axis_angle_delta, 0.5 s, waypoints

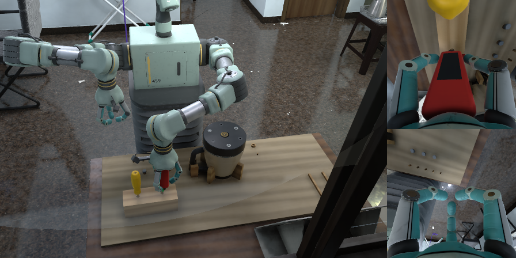R 343 -217 276, 0 0 -100, -24 -97 0, 17, tips 0 -17 132, 14 8 132, -14 8 132. L 536 -57 151, 1 -1 -100, -86 -52 0, 47, tips 0 35 145, 30 -18 146, -20 -15 146. Base. Camera 1312 -104 1046, -75 14 -65, 16 99 3

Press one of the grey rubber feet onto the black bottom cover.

right position: 0.1 0.2 -0.4; rotation: 0.11 0.13 -0.99 0.5; gripper: 2.9; thumb: 0.0 -0.9 0.0; index: 0.7 0.5 0.0; middle: -0.8 0.4 0.0
left position: 0.0 0.0 0.0; gripper: 7.2; thumb: 0.0 0.9 0.1; index: 0.8 -0.4 0.1; middle: -1.8 -0.7 0.0
base: 0.0 0.0 0.0
